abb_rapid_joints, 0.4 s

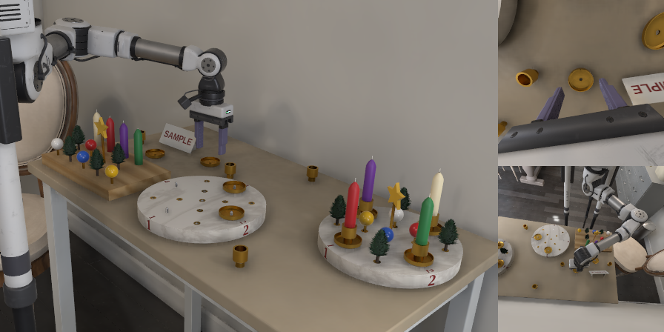R joints -39 93 96 104 88 83 115, 723 -117 50, 0 -1 -100, 0 100 -1, 67. Torso joints 616. Base. Camera -397 -1040 575, 76 54 -37, 59 -80 5
MoveAbsJ [-38.6,93.0,95.7,104.4,88.2,83.1,114.6], vmax, fine, tool0;
g_MoveTo 66.6;
Set_torso [616.0];
Set_base [0.0,0.0,0.0];

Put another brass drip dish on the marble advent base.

MoveAbsJ [-38.5,92.4,96.7,104.6,89.2,82.4,114.2], vmax, fine, tool0;
Set_base [-0.1,-0.1,0.0];
